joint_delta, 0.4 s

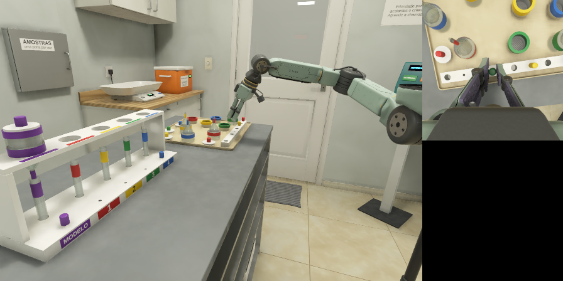R joints 56 103 -81 92 -89 77 -150, 853 -59 101, 42 7 -91, 16 -99 0, 14. Torso joints 618. Base. Camera 301 870 343, 56 -77 -32, -81 -59 2

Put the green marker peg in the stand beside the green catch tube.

R404547509483517530576493 B500500500
